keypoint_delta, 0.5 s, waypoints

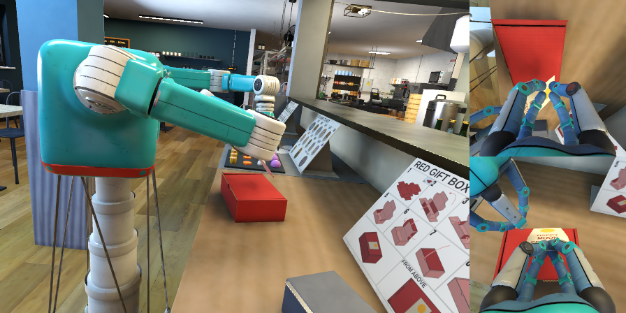R 77 219 906, 75 64 17, -28 54 -79, 0, tips 0 -6 123, 7 0 123, 0 7 123, -7 0 123. L 120 223 976, 5 99 -15, 52 10 85, 10, tips 0 11 123, 12 0 123, 0 -12 123, -11 0 123. Base. Camera 1180, 3 26 97, 100 -10 0

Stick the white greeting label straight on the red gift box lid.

R505550508502498503499503496t500511493i487500492m500487493r514500491 L500500500498499497503500504t500500500i500500500m500500500r500500500 B499500500
